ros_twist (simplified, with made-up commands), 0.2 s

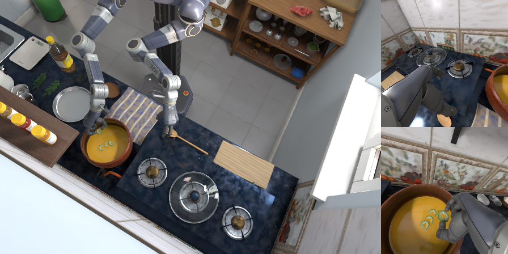R 712 -34 168, 16 31 -94, 85 -52 -2, 16, tips 18 24 106, 18 67 108, 6 45 64, -10 42 58, -22 41 53. L 588 267 251, 29 -29 -91, -71 -71 0, 86, tips 15 4 124, 24 -97 125, 6 -97 126, -10 -40 66, -21 -39 59. Base. Camera 958 484 1386, -35 -7 -93, -37 93 7

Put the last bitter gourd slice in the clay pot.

right_twist: {linear: {x: 0.056, y: 0.068, z: -0.207}, angular: {x: 0.02, y: -0.09, z: 0.27}}
right_gripper: {position: 0.001}
right_thumb: {thumb_x: 0.000, thumb_y: 0.000, thumb_z: 0.000}
right_index: {index_x: 0.000, index_y: 0.000, index_z: 0.000}
right_middle: {middle_x: 0.000, middle_y: 0.000, middle_z: 0.000}
right_ring: {ring_x: 0.000, ring_y: 0.000, ring_z: 0.000}
right_little: {little_x: 0.000, little_y: 0.000, little_z: 0.000}
left_twist: {linear: {x: 0.000, y: 0.000, z: 0.000}, angular: {x: 0.00, y: 0.00, z: 0.00}}
left_gripper: {position: 0.086}
left_thumb: {thumb_x: 0.000, thumb_y: 0.000, thumb_z: 0.000}
left_index: {index_x: 0.000, index_y: 0.000, index_z: 0.000}
left_middle: {middle_x: 0.000, middle_y: 0.000, middle_z: 0.000}
left_ring: {ring_x: 0.000, ring_y: 0.000, ring_z: 0.000}
left_little: {little_x: 0.000, little_y: 0.000, little_z: 0.000}
cmd_vel: {linear: {x: 0.000, y: 0.000}, angular: {z: 0.00}}
